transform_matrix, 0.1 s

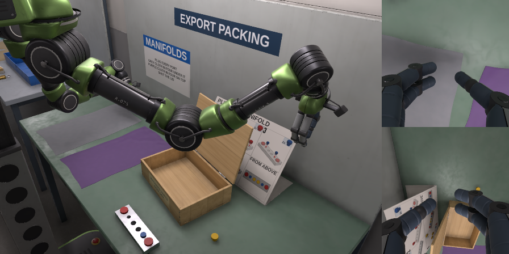R 534 -700 406, 0 0 -100, -100 -8 0, 26, tips 0 -22 146, 12 21 147, -12 20 146. L 558 281 76, 10 -3 -99, 9 -100 4, 26, tips 0 22 145, 12 -21 146, -12 -21 147. Base. Camera -158 -1000 871, 56 63 -54, 75 -66 1
right matrix: 0.084 -0.996 0.003 0.534 -0.996 -0.084 0.000 -0.700 0.000 -0.003 -1.000 0.406; gripper: 0.026; thumb: 0.000 -0.022 0.146; index: 0.012 0.021 0.147; middle: -0.012 0.020 0.146
left matrix: 0.991 0.094 0.100 0.558 0.097 -0.995 -0.026 0.281 0.098 0.035 -0.995 0.076; gripper: 0.026; thumb: 0.000 0.022 0.145; index: 0.012 -0.021 0.146; middle: -0.012 -0.021 0.147
base: 0.000 0.000 0.000

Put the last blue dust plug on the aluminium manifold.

right thumb: 0.000 -0.021 0.146; index: 0.012 0.021 0.146; middle: -0.012 0.021 0.146
left matrix: 0.955 0.292 0.047 0.609 0.292 -0.956 -0.007 0.330 0.043 0.020 -0.999 0.084; index: 0.012 -0.020 0.146
